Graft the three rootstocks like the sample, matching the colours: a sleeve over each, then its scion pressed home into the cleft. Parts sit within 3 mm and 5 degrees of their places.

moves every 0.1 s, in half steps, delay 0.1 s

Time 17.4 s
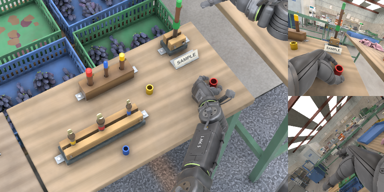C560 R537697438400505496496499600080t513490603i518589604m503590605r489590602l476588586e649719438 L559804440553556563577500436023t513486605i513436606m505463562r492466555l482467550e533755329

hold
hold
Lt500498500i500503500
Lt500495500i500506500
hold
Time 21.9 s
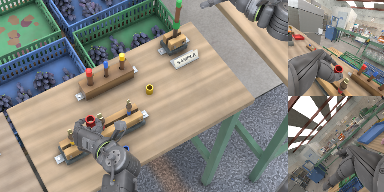C560 R537697437400505496496499600080t513490603i518589604m503590605r489590602l476588586e649719438 L470769388504557582600500495011t513478605i513446605m505462553r491464547l482465542e494736276

hold
hold
hold
L502500499
L503500501
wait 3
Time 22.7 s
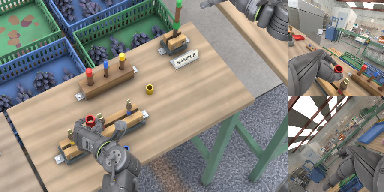C560 R537697437400505496496499600080t513490603i518589604m503590605r489590602l476588586e649719438 L470769389504557582600500495011t513478605i513446605m505462553r491464547l482465542e494736277

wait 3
L504498499
L505498502
L508500506
L510500509
L510500511
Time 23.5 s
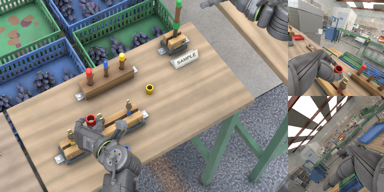C560 R537697437400505496496499600080t513490603i518589604m503590605r489590602l476588586e649719438 L470769389504557582600500495011t513478605i513446605m505462553r491464547l482465542e494736278

L512498511
L512498511
L511498509
L510498509
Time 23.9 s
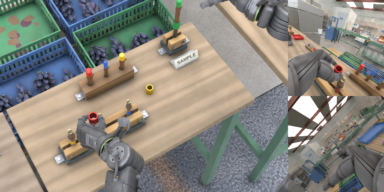C560 R537697437400505496496499600080t513490603i518589604m503590605r489590602l476588586e649719438 L472769391504557582600500495011t513478605i513446605m505462553r491464547l482465542e494737279

L510498509
L510498511
L512500511
L512500511
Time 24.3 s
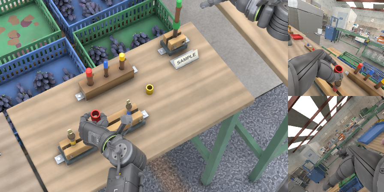C560 R537697437400505496496499600080t513490603i518589604m503590605r489590602l476588586e649719438 L474769393504557582600500495011t513478605i513446605m505462553r491464547l482465542e495738281

L510502509
L510502509
L509506507
L508508504
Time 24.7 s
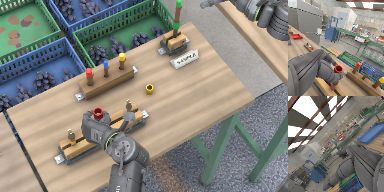C560 R537697437400505496496499600080t513490603i518589604m503590605r489590602l476588586e649719438 L475770395504557582600500495011t513478605i513446605m505462553r491464547l482465542e495739283

L504512501
L502512499
L502514499e499500504
L502512499
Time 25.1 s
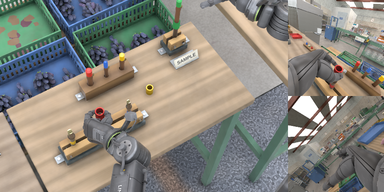C560 R537697437400505496496499600080t513490603i518589604m503590605r489590602l476588586e649719438 L476772395504557582600500495011t513478605i513446605m505462553r491464547l482465542e496740283

L501514497
L501514497
L501514497
L501514497
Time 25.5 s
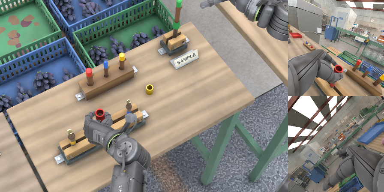C560 R537697437400505496496499600080t513490603i518589604m503590605r489590602l476588586e649719438 L476774395504557582600500495011t513478605i513446605m505462553r491464547l482465542e496741284

L501514497
L502514499
L502514499
L501514497
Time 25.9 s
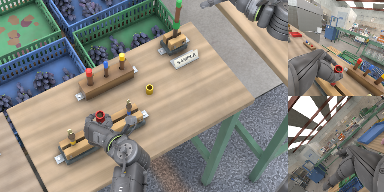C560 R537697437400505496496499600080t513490603i518589604m503590605r489590602l476588586e649719438 L476776395504557582600500495011t513478605i513446606m505462553r491464547l482465542e497742284

L501514497
L501512497
hold
hold
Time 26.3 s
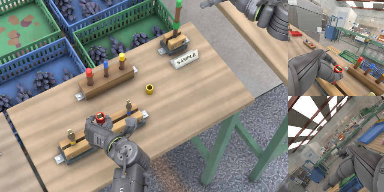C560 R537697437400505496496499600080t513490603i518589604m503590605r489590602l476588586e649719438 L476778395504557582600500495011t513478605i513446606m505462553r491464547l482465542e498743284

hold
L499498498t500490497i502510497
L501496496t500497499i501503499
L501488485t500501500i500499500
L502484470t500501500i499499500
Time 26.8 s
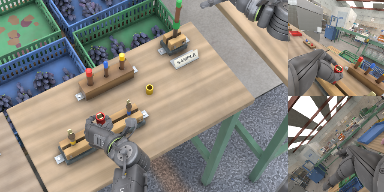C560 R537697437400505496496499600080t513490603i518589604m503590605r489590602l476588586e649719438 L476778395504557582600500495012t513478605i513445606m505462553r491464547l482465542e498743283

L511490447500498500500t500502500i499499500
L525502430500496500500t500502500i500498500e505492441
L544528419497494499500t499505500i500494500m500500503r500500501l500501501e516502435
L559550414497492499500t499503500i500495500m500501505r500502505l500502504e527514438
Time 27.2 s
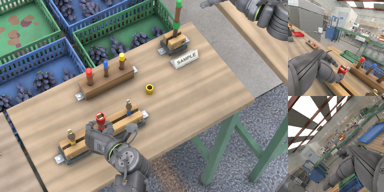C560 R537697437400505496495499600080t513490603i518589604m503590605r489590602l476588586e649719438 L477778388503557582600500497015t513480605i512443606m505462553r491464547l482465542e498741275

L571568418496490499500m500500505r500501504l500501503e540526444
L574578428496490499500m500500505r501502504l501501505e546534456
L569580449m500500504r501502503e546536474
L558576467497494499500m500500502l501501503e542538492
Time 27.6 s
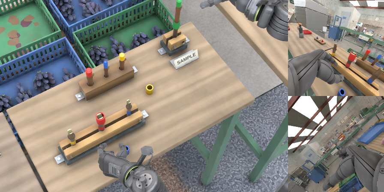C560 R537697437400505496496499600080t513490603i518589604m503590605r489590602l476588586e649719438 L487788375499559581600500502020t513483605i512438606m505463559r492466552l482467547e504746267

L541562490m500500502r500500502e530534509
L525544504l500500501e521528518
L512526511500498500500l500500501e510518518
Lm500501501r500500501
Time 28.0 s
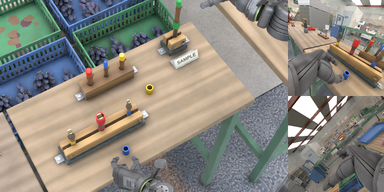C560 R537697437400505496496499600080t513490603i518589604m503590605r489590602l476588586e649719438 L493797373498560580600499504020t512483605i512438606m506463562r492467554l482467549e508750269

Lt500499500
Lr500500501
hold
hold
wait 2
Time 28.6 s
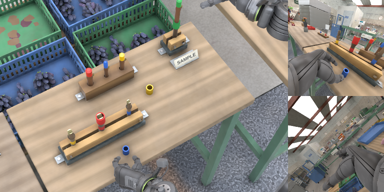C560 R537697437400505496496499600080t513490603i518589604m503590605r489590602l476588586e649719438 L494798374497560580600499504019t513482605i512438606m506464562r492467555l482467550e508751269

L499498498
hold
hold
L499500498
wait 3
L500502506
L501508515
L499516528
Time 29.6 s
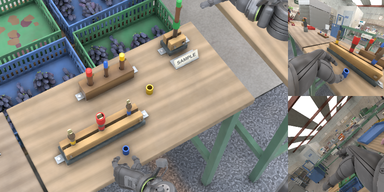C560 R537697437400505496496499600080t513490603i518589604m503590605r489590602l476588586e649719438 L493799375497560580600499504019t513482605i512438606m506464562r492467555l482467550e509751270

L499524539
L499526540501500502500
L500522536
hold
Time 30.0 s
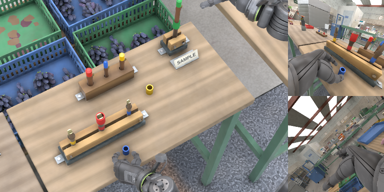C560 R537697437400505496496499600080t513490603i518589604m503590605r489590602l476588586e649719438 L493802380497560580600500504019t513482605i512438606m506464562r492467555l482467550e510754276

L501506510
hold
hold
hold
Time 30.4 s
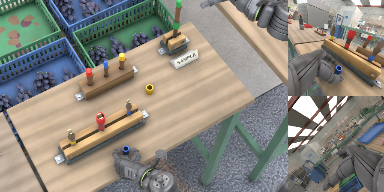C560 R537697437400505496496499600080t513490603i518589604m503590605r489590602l476588586e649719438 L493804383497559580600500504019t513482605i512438606m506464562r492467555l482467550e511755278

Lt500496500i500505500
Lt500494500i500507500
Lt500494500i500507500
Lt500495500i501507500
Lt500495500i501507500
